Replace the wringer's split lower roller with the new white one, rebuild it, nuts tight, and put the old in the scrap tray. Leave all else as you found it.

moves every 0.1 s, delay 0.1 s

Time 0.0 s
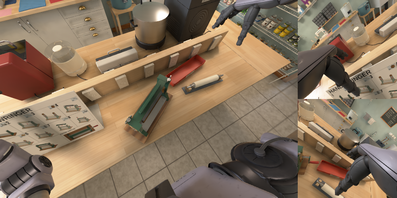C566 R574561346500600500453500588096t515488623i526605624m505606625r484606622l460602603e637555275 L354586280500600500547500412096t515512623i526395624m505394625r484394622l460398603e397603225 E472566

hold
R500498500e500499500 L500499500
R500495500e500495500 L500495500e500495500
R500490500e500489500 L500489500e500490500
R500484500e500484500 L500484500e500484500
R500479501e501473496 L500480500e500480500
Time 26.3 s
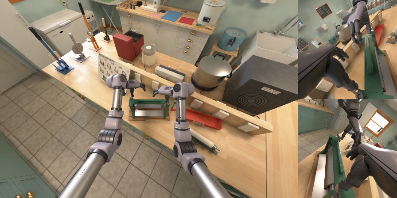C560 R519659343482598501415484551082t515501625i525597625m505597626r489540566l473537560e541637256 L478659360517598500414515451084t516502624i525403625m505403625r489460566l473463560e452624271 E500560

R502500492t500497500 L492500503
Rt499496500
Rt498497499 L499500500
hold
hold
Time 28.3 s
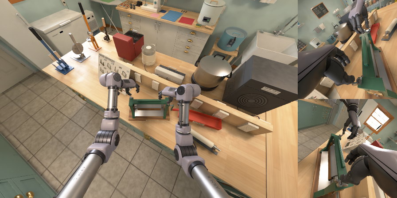C560 R528655338489599501417491555034t515523624i523572625m505573625r489540565l473537559e544639254 L470655354511599500411510455041t515482625i523426625m505426626r489460566l473463560e449627269 E500560

R511500496500502498500t500507499i500495499m500496499r500500499l500501500 L491500491500502503500m500501500r500500501l500499500
R510500496500502498500t500500501i500501500m500499500r500500501l500499500 L492501491500502503500t500490498i500505499m500504499r500500499l500500499
R510500497500502497500t500499500i500501500m500501500 L493500492500502502500t500498500i500501500m500499500r500500499l500501500
R508501498m500502501 L494501493500502502500r500500499
R505500499t500498500 L496500496m500498501r500500501l500500501
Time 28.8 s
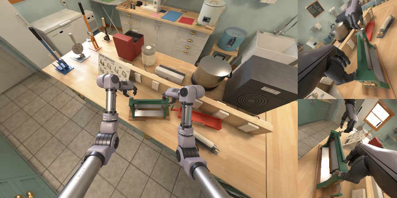C560 R533655336494600501419494558032t515523624i523571625m505571625r489540566l473537559e546640252 L466655350506600500409506458029t515475624i522431625m505430625r489460565l473463559e448630266 E500560

Rl500501500 Li500498500
R500500500 Li500499500
hold
hold
R500501500500498499500 L500501501500497500500
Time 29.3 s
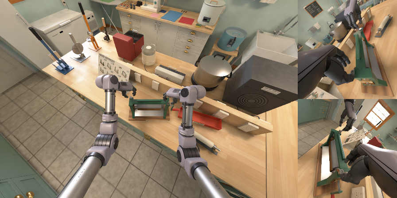C560 R534655336494600501419494558034t515522624i523571625m505571625r489540566l473538559e547640252 L465655349505600500409505459034t515477625i523429625m505429626r489460566l473462560e448630266 E500560

R500502500500495499500 L501501501500493500500
R499503500499492500500 L501502500499490500500
R500506499499491500500 L501503500499489500500
R500511500500494499500 L500509500500490500500
R500515500500497499500 L500515500500493500500
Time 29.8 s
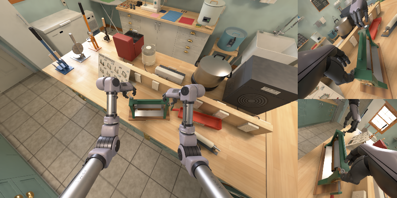C560 R534659336496600500412496548034t515522624i523571625m505571625r489540566l473538559e548639254 L465657349506600500418505443034t515477625i523429625m505429626r489460566l473462560e450633263 E500560

R499515499 L500517499500496500500
R500511500 L500514500
R500507500 L500508500
hold
hold
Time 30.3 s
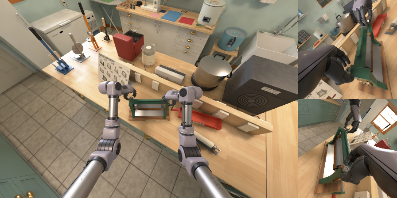C560 R534663336496600500412496547034t515522624i523571625m505571625r489540566l473538559e548640252 L465662349506600500419505442034t515477625i523429625m505429626r489460566l473462560e450635260 E500560

hold
Rt500504500i500497500m500496500 Lt500496500i500503500m500504500
Rt500505500i500495500m500495500 Lt500494500i500504500m500506500
Rt500505500m500495500 Li500504500
Rt500504500i500495500m500495500 Lt500495500i500504500m500506500
Rt500504500i500495500m500495500 Lt500495500i500504500m500506500
Rt500504500i500495500m500495500 Li500504500m500506500
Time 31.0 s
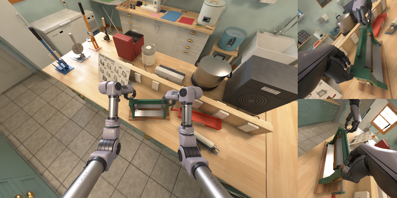C560 R534663336496600500412496547021t515529624i522565625m505564625r489540566l473538559e548640252 L465662349506600500419505442019t515470625i522434625m505437626r489460566l473462560e450635260 E500560

Rt500504500i500495500m500495500 Lt500495500i500505500m500506500
Rt500504500i500495500m500495500 Lt500500499i500505500m500506500
Rt500499500i500495500m500495500 Li500505500m500504499
Rt500499500i500495500m500495500 Li500505500m500501499
Rt500502500i500498500m500499500 Li500505500
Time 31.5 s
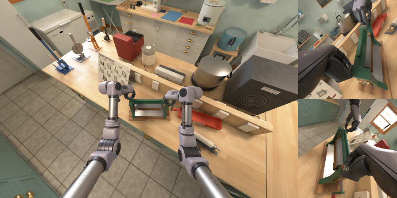C560 R534663336496600500412496547013t515530625i521558626m505558626r489540566l473538559e548640252 L465662349506600500419505442013t515470624i522441625m505442626r489460566l473462560e450635260 E500560

Rt500509498i500498499m500498498r500500499 Lt499500500i500505500
Rt501515496i500497498m500496497r500500497l500500497 Lt500497500i500501500m500503499
Rt501515496i500495498m500494497 L500500500t501491498i500503498m500506498r500500498l500500498
Rt501511497i500496499m500495498r500500497 Lt502486496i500505497m500508496r500500497
Rt501510497r500500497l500500498 Lt502486496i500506497l500500497
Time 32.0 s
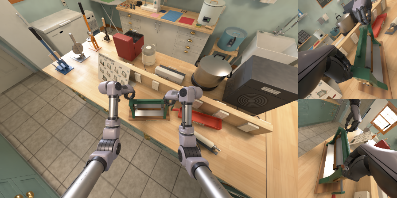C560 R534663336496600500412496547010t515533624i521558625m505558625r489540564l473538557e548640252 L465662349506600500419505442011t515469624i521443625m505443626r489460565l473462559e450635260 E500560

R500499500500498500500l500500498 L500500500500498500500i499507498m500508497r500500497
R500499500500494500500i500495498r500500497l500500498 L500500500500494500500t501487496r500500497l500500498
R500499500500491500500 L500499500500491500500l500500498
R500499500500489500500r500501497l500501498 L500499500500489500500r500500497l500500498
R500499500500490501500 L500498500500491500500
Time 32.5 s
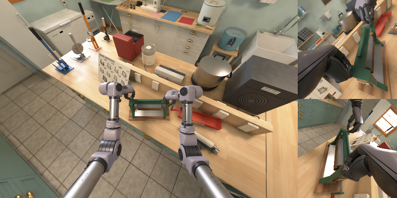C560 R534663336496600499408496539010t515533624i521557625m505558625r489540560l473538554e549639255 L465662349506600501425505434009t516468624i521444625m505443626r489460561l473462555e452636258 E500560

R500497500500494501500 L500498500500494501500m500508496r500499497l500499498
R500496500500497500500r500501498l500501498 L500495500
R500492500 L500492500500499500500
R500489500 L500489501t500487496r500499498l500499498
R500486500r500501499l500501499 L500486500
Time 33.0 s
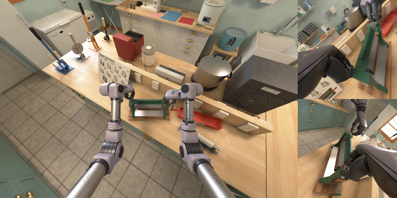C560 R534660336495600499405496531010t515533624i521557625m505558625r488542556l472540551e550637257 L465659349505600501430505429009t516468624i521444625m505443626r488459558l473461553e454636258 E500560

R500488501 L500488500
R500494500 L500494500
Lr500499500l500499499
hold
hold
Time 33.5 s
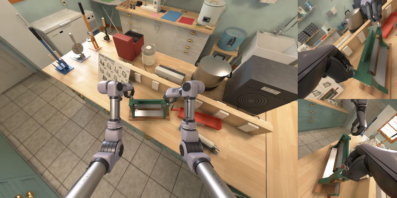C560 R534656336495600499405496531010t515533624i521557625m505558625r488543556l472540551e550637258 L465656349505600501430505429009t515468624i521444625m505443626r488457556l472460551e454635259 E500560

R503500491500501500500 L492500497500498500500
R507500480500502500500 L483501493500496500500
R512501468499502500500 L474506488500494500500
R515502460499503500500 L470511487500492500500
R516507455500504500500t501512496m500493497 L468521487500490500500
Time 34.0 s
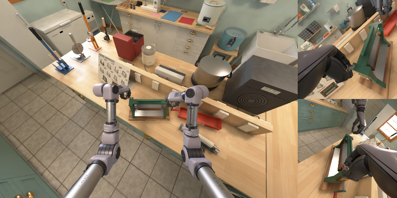C560 R539656324495600499406496534010t515533624i521557625m505558625r488543556l472540551e554644247 L456658346505600502436505423009t515468624i521444625m505443626r488457556l472460551e447640254 E500560

R516514455500504500500t501513496i500494498 L471530488500489500500
R515525459499504500500t501514496m500492497 L477538490500489500500
R513535465499504500500 L484542493500489500500
R509542476499504500500 L491544495500490500500
R507549482499504500500t501509497i500496498m500494497 L494547497500491501500
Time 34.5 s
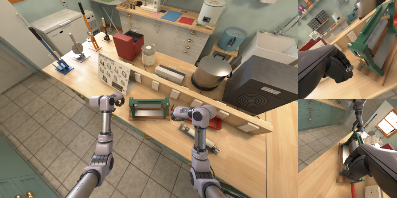C560 R545671304496600499409496542010t515533624i521557625m505558626r488543556l472540551e563652223 L445677341506600502453505412009t515468624i521444625m505443626r488457556l472460551e441647242 E500560

R505552488500504500500 L495547498500491501500
R504552490500504500500t501511497i500495499m500493497 L495547498501491500500
R503551491500504500500t501513496i500495499 L495547497501491500500
R503551491500504500500t501514496i500494499m500493497 L496546498501491501500
R503550491501504499500i500494498 L497544498500492501500
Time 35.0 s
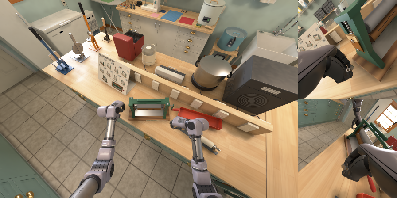C560 R548698298495600498412497548010t515533624i521557625m505558626r488543556l472540551e563654211 L442702340505600503468505406009t515468624i521444625m505443626r488457556l472460551e442649237 E500560

R503548492501503499500m500492496 L498541498500494500500
R501542494500502500500 L499533499501496500500
R501535498 L500526500
R500524500 L501517501
R500515501 L500511501
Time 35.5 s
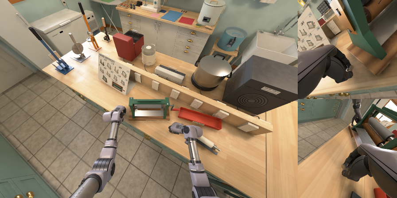C560 R548719296495600499414497551010t515533624i521557625m505558625r488543556l472540551e561654209 L441718340505600504474505404009t515468624i521444625m505443626r488457556l472460551e443648239 E500560

R500510500t501512496i500495498m500494497 L500508500
R500507500t501510497i500496498 L500506500
R500504500 L500504500
Ri500496499m500495498
hold
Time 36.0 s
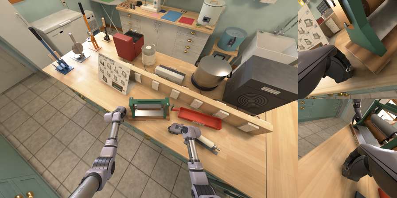C560 R548722296496600499414497551010t515533624i521558625m505558625r488543556l472540551e561654210 L441721340504600504474505404009t515468624i521444625m505443626r488457556l472460551e443648240 E500560

Rt500511497m500494498
Rt500507498i500497499m500496498 Lt501490497i500504498m500506497
Rt500502499i500499499m500498499 Lt500497499i500501499m500502499
Rt500499500i500501500m500500499 Lt500501500i500499500m500499500
Rm500501500
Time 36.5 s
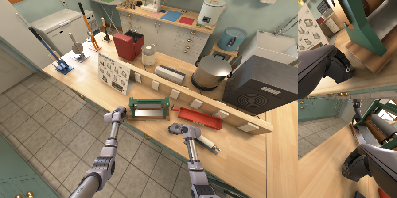C560 R548722296496600499414497551012t515532624i521559625m505559625r488543556l472540551e561654210 L441721340504600504474505404012t515470624i521443625m505442626r488457556l472460551e443648240 E500560

Rt500499500i500501500 Li500499500m500499500
Rt500498500i500501500m500501500 Lt500501500i500499500m500499500
Rt500496500i500503500m500503500 Lt500503500i500497500m500497500
Rt500492500i501508500m500509499r500499503l500499502 Lt500507500i501492500m500491499r500501503l500501502
Rt500487501i501511500m500511500r500498506l501498505 Lt500509500i501488500m500488499r500502506l500501504
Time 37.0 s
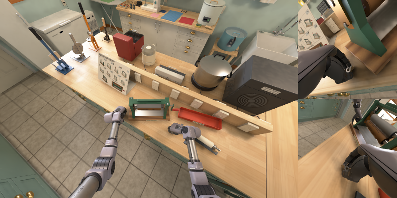C560 R548722296496600499414497551018t515529624i522562625m505563625r488542556l472540551e561654210 L441721340504600504474505404019t515473624i522440625m505438626r488457557l472460551e443648240 E500560

Rt500486500r500498508l501498506 Li501489500r500503507l500501504
Rt499488500l500498506 Lt500503500r500502506l500501505
Rr500499504 Lr500501504l500501504
R500499500 L500499500t500499500l500501504
R500492500r500500502l500500501 L500491500r500500502
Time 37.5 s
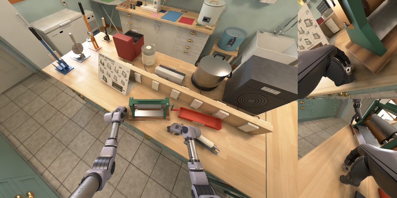C560 R549722296496600499414497551041t515515624i523571625m505571625r489540565l473537558e561654210 L441721340504600504474505404035t515479624i523429625m505429625r489460565l473462558e443648240 E500560

R500482500t500503501l500500501 L500482500
R500471500t500507501 L500472500
R500465500 L500465500
R499461500t500505500 L500462500
R499464500500500500500 L500464500
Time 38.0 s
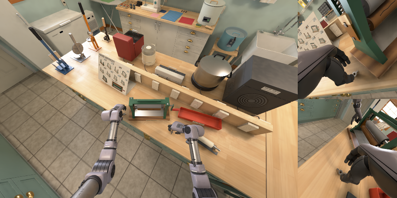C560 R548707296496600499414497551035t515521625i523571625m505571625r489540566l473537559e562654207 L441706340504600504474505404034t515478624i523429625m505429625r489460566l473462559e443649236 E500560

R500471500 L500471501
R500479500 L500479500
R500489500 L500490500
hold
hold
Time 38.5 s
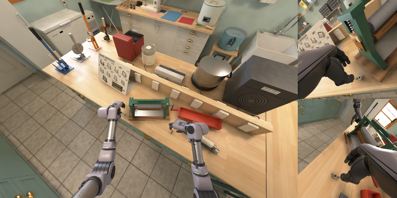C560 R548697296496600499414497551034t515522625i523571625m505571625r489540566l473537559e563654207 L441697340504600504474505404034t515478624i523429625m505429625r489460566l473462559e443650235 E500560

hold
Lt500501501i500498501m500501500
Lt500508502i501490502m500508496
Lt500520502i502480502m500524477
Lt500528499i502472499m500525462
Lt500526497m500517460
Li501486497m500506475
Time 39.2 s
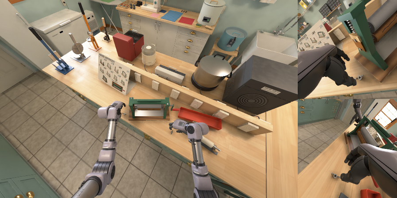C560 R548697296496600499414497551034t515522625i523571625m505571625r489540566l473537559e563654207 L441697340504600504474505404056t515500626i525404627m505454595r489460566l473462559e443650235 E500560

Lm500502489
Lm500501494
Lm500500495
Rt500499500i500502500m500499499
Rt500492501i501510502m500491494
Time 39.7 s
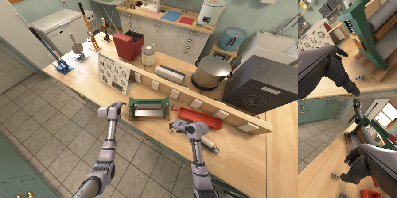C560 R548697296496600499414497551034t515522625i523571625m505571625r489540566l473537559e563654207 L441697340504600504474505404071t515512623i526395624m505457575r489460566l473462559e443650235 E500560

Rt500480501i502522502m500476477
Rt500473500i502525500m500475462
Rt500474498i502523497m500484461
Rt500483497m500494475
Rm500498489
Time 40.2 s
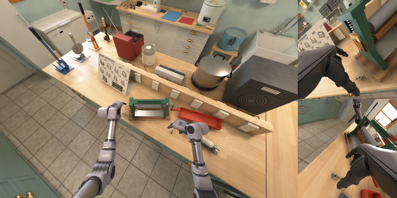C560 R548697296496600499414497551064t515493625i525601626m505545584r489540566l473537559e563654207 L441697340504600504474505404071t515512623i526395624m505457574r489460566l473462559e443650235 E500560

Rm500499494
Ri500501500m500500495
R500496501500502501500t500503501i499493501 L501494500499499499500t500497501i499507501
R500488504498505502500t500504501 L502485501498497496500t500496501
R499478507497509504500 L504473502498495492500
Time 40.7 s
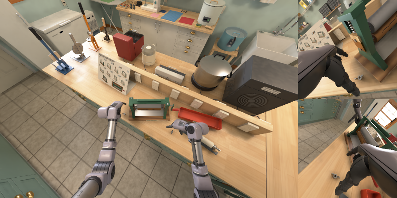C560 R548696296495600499415496553068t515489623i525601626m505543574r489540566l473537559e564654207 L442695339506600503475504403068t515511623i525399625m505457574r489460566l473462559e443649236 E500560

R498469510496513506500t500504501i500499500 L505463502497493488500t500496500
R498464511495515507500t500504501i500497501 L508457502496492485500t501496501i500504501r500500499
R498462512495516507500t500503500i500501500 L511456504496491484500t500498500i500501500r500499500
R498460513495517508500i500501500 L516456504496491483500t500499500i500499500
R498461512494517508500 L521460504495491483500i500498500
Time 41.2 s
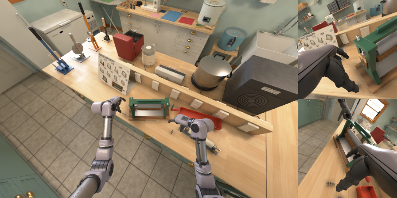C560 R547676302481598493435492575060t515496625i525597626m505543574r489540566l473537559e567654212 L448672341532595500491503400060t515505624i525404626m505457574r489460566l473462559e441648239 E500560

R498463514494517508500 L525465505495491484500i500499500
R497467518495517508500 L527470506496492485500
R496473521495517508500 L525478505497493488500r500501500
R494479525494517508500 L520485503497495491500
R493485530494517508500 L514490503498497494500
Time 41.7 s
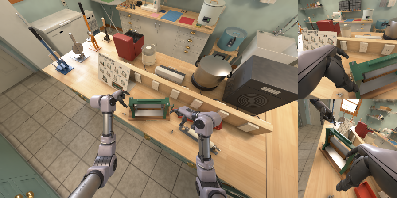C560 R545661310466594492459493591060t515495624i525598626m505543574r489540566l473537559e565652222 L461659343553585499505496400060t515505624i525403626m505457574r489460566l473462559e448646244 E500560

R492491533495517507500
R491495536495517507500
R490498539495517507500
R490500540495517507500
R490501537496516507500
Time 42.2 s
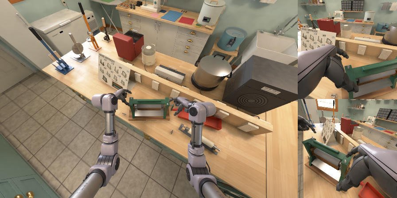C560 R539657332450586496493501600060t515495624i525598626m505543574r489540566l473537559e555649237 L463657343556583499506495400060t515505624i525403626m505457574r489460566l473462559e449645244 E500560

R492501530497513505500
R494501523497510504500
R497501514499506502500
hold
R500500501500501500500
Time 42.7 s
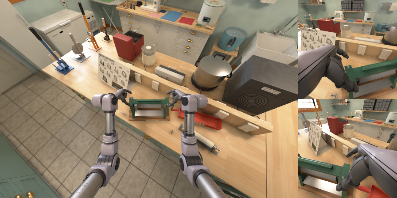C560 R537657342444583500508505600060t515495624i525598626m505543574r489540566l473537559e550646243 L463657343556583499506495400060t515505624i525403626m505457574r489460566l473462559e448645244 E500560

hold
hold
R500508499 L501508499
R500516499 L501516499501500499500
R500519499 L501520499
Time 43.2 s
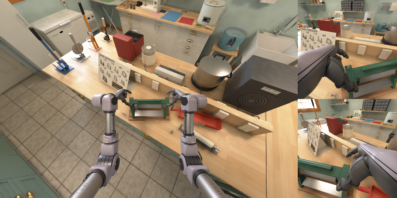C560 R536659342444583500508505600060t515495624i525598626m505543574r489540566l473537559e550646242 L463659343556583499506495400060t515505624i525403626m505457574r489460566l473462559e448646243 E500560

R500517500 L499518500
R500515500 L500514500
R500512499 L500512500
R500506500
hold
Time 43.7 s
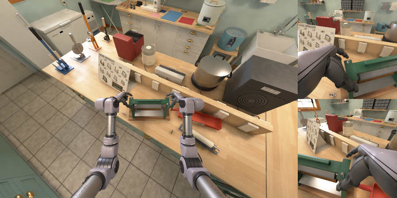C560 R536667342444583500508505600060t515495624i525598626m505543574r489540566l473537559e550647240 L463667343556583500506495400060t515505624i525403626m505457574r489460566l473462559e448647241 E500560

L500500500
R500500500
Rt500502500i500499500 Lt500498500i500501500
Rt500506500i499495500 Lt500494500i500505500
Rt500509500i499492500 Lt500491500i499508500
Rt500511500i499490500 Lt500489500i499510500
Rt500505500i499490500 Lt500495500i499510500
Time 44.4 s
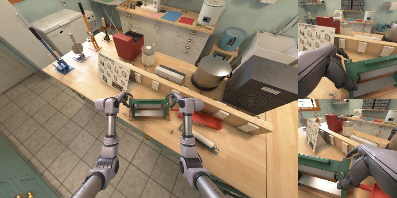C560 R536667342444583500508505600050t515502624i525591626m505543574r489540566l473537559e550647240 L463667343556583500506496400050t515498624i525409626m505457574r489460566l473462559e448647241 E500560

Rt500505500i500496500 Lt500495500i500499500
Rt500505500 Lt500495500i500504500
Rt500514500i499489500m500500498r500500498l500500498 Lt500486500i499511500m500500497r500500498l500500498
Rt501522499i498481499m500500497r500500497 Lt501479499i498521499r500500497
Rt501523498i498479498m500500497l500500497 Lt501477498i498522498m500500497l500500497
Rt502523498i498478498m500500497r500500497 L500499500i498522498m500500497r500500497
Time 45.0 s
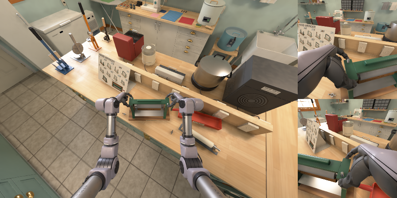C560 R536667342444583500508505600044t514507624i524588626m505544571r489540563l473537557e550647240 L463667343556583500506496400044t515493624i524413626m505457571r489460564l473462557e448647241 E500560

R500497500m500500497r500500497l500500498 L500496500500500501500t502477498m500500497r500500497l500500498
R500493500m500500497l500500498 L500492500m500500497l500500498
R500488501m500500497r500500497l500500498 L500488500500500500500m500500497r500500497l500500498
R500485501 L499485500
R501480500m500500497r500501497l500501498 L499480500i498522498m500500497r500499497l500499498
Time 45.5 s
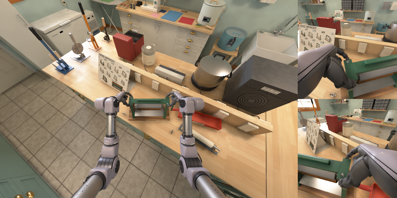C560 R536663342444583500509505599044t514507624i524587626m505544567r489540559l473537554e550647241 L463663343556583500506495400043t514493624i524412626m505456567r489460560l473462554e449647242 E500560

R501476500 L499475500500500500500
R501477501t503523498m500500497r500501498l500501498 L500477500t503478498m500500497r500499498l500499498
R500482501 L500482501
R500488500 L499488501
Rm500501499r500501499l500501499 Lm500499499r500499499l500499499
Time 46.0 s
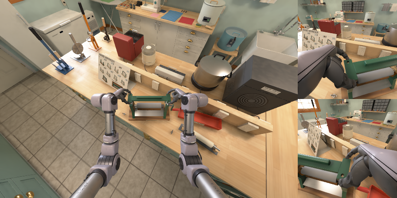C560 R536654342444583500508505600044t514507624i524587626m505544564r488542557l473539552e549645244 L463653343556583500507495400043t514493624i524413626m505456563r488459557l472461552e449645245 E500560

hold
hold
Lm500499500r500499499
hold
hold
R501499501 L499499501
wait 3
B501502500
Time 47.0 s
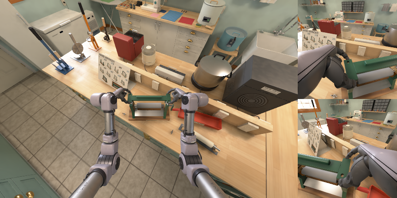C560 R536654342444583500508505600044t514507624i524587626m505545563r488542556l472539551e549645244 L463653343556583500507495400044t514493624i524413626m505455563r488457555l472460551e449645245 E500560

B502506499
B504512497
Lt504477498 B506518496
B508524495
B509531493
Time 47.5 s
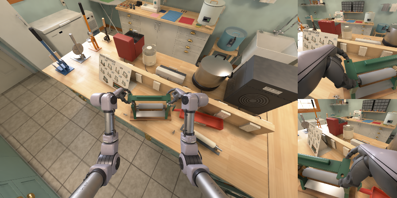C560 R536654342444583500508505600044t514507624i524587626m505545563r488542556l472539551e549646244 L462654342556583500507495400044t515493624i524413626m505455563r488457555l472460551e449646244 E500560

B511536492
R500499500 B513542491
B515547489
B517552488
B518555488
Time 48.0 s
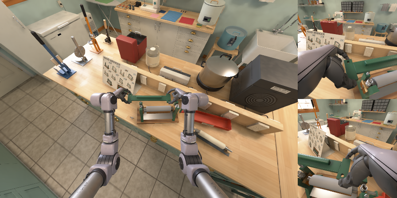C560 R529654340444583501510505599044t514507624i524587626m505545563r488542556l472539551e540645242 L456653342556583499505495400044t515493624i524413626m505455563r488457555l472460551e440645244 E500560

B519559487
B520562486
B522566485
B522569485
B522569485
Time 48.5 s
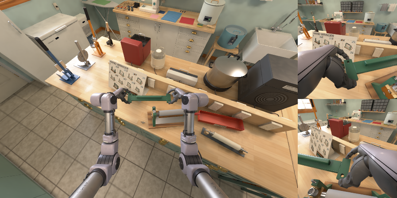C560 R528655342444583500508505600044t514507624i524587626m505545563r488542556l472539551e544646243 L455654343556583500506495400044t515493624i524413626m505455563r488457555l472460551e444646244 E500560

B523571484
B523571484
B523571484
B523570484
B523570485
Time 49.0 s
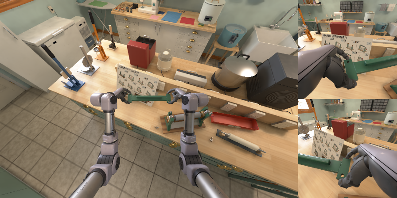C560 R535656337444583500508505600044t515507624i524587626m505545563r488542556l472539551e548648239 L462656338556583500506495400044t515493624i524413626m505455563r488457555l472460551e447648241 E500560

B522567485
B521566485
B520563486
B519560487
B518556488
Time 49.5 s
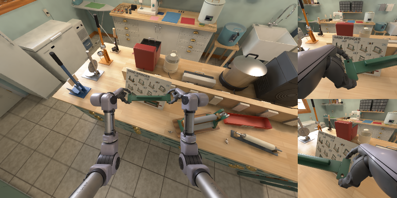C560 R531654343444583500508505600044t515507624i524587626m505545563r488542556l472539551e544645245 L458653343556583500507495400044t515493624i524413626m505455563r488457555l472460551e444645245 E500560

B517551489
B515547489
Rt504523498l500501499 B513542490
B511536492
B510531494
